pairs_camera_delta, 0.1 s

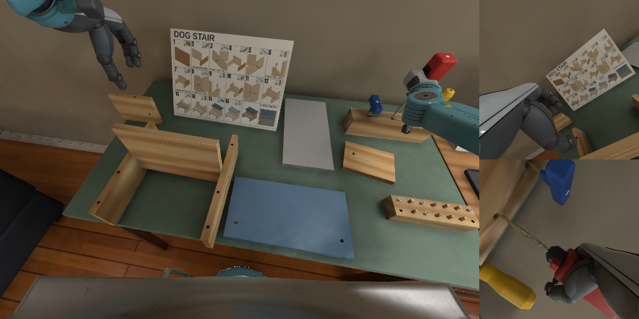R 592 -239 589, 94 -19 28, -31 -82 48, 0, tips 21 29 123, 20 38 106, 6 31 86. L -224 -177 388, 1 55 84, -3 84 -54, 58, tips 15 -10 124, 21 -83 125, 4 -83 125. Base. Camera 1366, 0 -56 -83

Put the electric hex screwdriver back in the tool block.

R: position x=+0 y=+0 z=+0 rotation rx=-0.1 ry=-0.2 rz=+0.1 thumb thumb_x=+3 thumb_y=+19 thumb_z=-4 index index_x=+0 index_y=-6 index_z=-4 middle middle_x=+0 middle_y=-5 middle_z=-13 | L: position x=+0 y=+0 z=+0 thumb thumb_x=+0 thumb_y=+0 thumb_z=+0 index index_x=+1 index_y=+0 index_z=+0
